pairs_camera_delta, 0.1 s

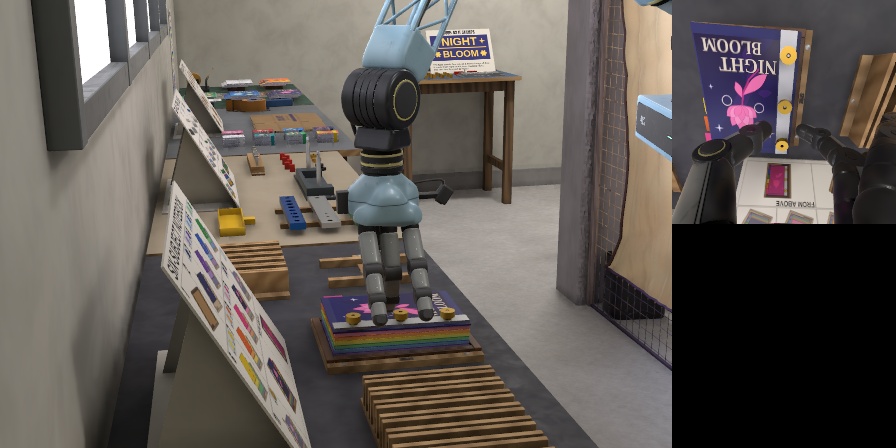R 69 97 1269, 3 97 26, 16 25 -96, 32, tips 0 -28 176, 30 123 158, 0 27 178, -30 119 162. Camera 526, -2 -97 -26

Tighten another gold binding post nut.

position x=-22 y=+2 z=-2 rotation rx=-0.9 ry=-22.6 rz=-6.0 grip=+1 thumb thumb_x=+0 thumb_y=+0 thumb_z=-1 index index_x=+0 index_y=+1 index_z=-1 middle middle_x=+0 middle_y=+0 middle_z=+0 ring ring_x=+0 ring_y=+6 ring_z=-6
